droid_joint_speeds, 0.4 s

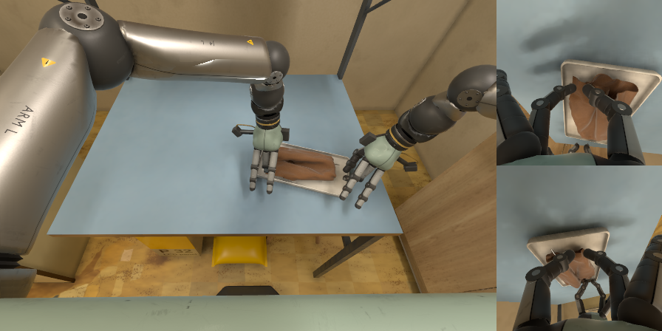R joints 111 68 -123 113 -58 17 -26, 466 -285 49, 2 39 -92, -95 30 11, 12, tips 0 -16 145, 23 102 129, 0 14 147, -23 101 131. L joints 100 -1 -113 76 -67 26 -28, 506 -69 34, -18 -9 -98, 95 -29 -14, 9, tips 0 14 145, 23 -102 129, 0 -12 146, -23 -103 129. Torso joints 679. Base. Camera 127 -3 575, 57 0 -82, -1 -100 0

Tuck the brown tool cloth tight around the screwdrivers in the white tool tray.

[0.00, 0.00, 0.00, 0.00, 0.00, 0.00, 0.00, 0.90, 0.000, 0.000, 0.000, 0.000, 0.000, 0.000, 0.000, 0.000, 0.000, 0.000, 0.000, 0.000, -0.03, -0.01, -0.02, -0.02, 0.02, -0.02, -0.01, 0.93, 0.000, 0.000, 0.000, 0.000, 0.000, 0.000, 0.000, 0.000, 0.000, 0.000, 0.000, 0.000, 0.000, 0.000, 0.000, 0.000]
